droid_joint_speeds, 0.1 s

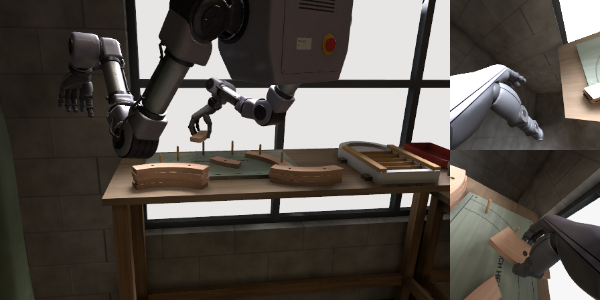R joints 30 -3 77 19 -77 -38, 621 -181 121, 1 -1 -100, 78 63 0, 45, tips 15 12 125, 23 73 126, 5 73 126, -13 74 122, -33 69 110. L joints 23 15 117 15 -102 7, 530 329 292, 0 0 -100, -100 0 0, 96, tips 15 12 123, 26 -105 124, 5 -106 125, -16 -106 122, -40 -102 103. Torso joints 779. Base. Camera -592 664 493, 74 -60 -29, -63 -78 1

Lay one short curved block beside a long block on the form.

[-0.53, 0.60, 0.81, 0.82, -0.44, -0.29, 0.68, 0.004, 0.016, 0.000, -0.005, -0.011, 0.000, 0.000, 0.000, 0.000, 0.000, 0.000, 0.000, 0.000, 0.000, 0.000, 0.00, 0.00, 0.00, 0.00, 0.00, 0.00, 0.00, 0.000, 0.000, 0.000, 0.000, 0.000, 0.000, 0.000, 0.000, 0.000, 0.000, 0.000, 0.000, 0.000, 0.000, 0.000, 0.001, 0.000, 0.000, 0.00]
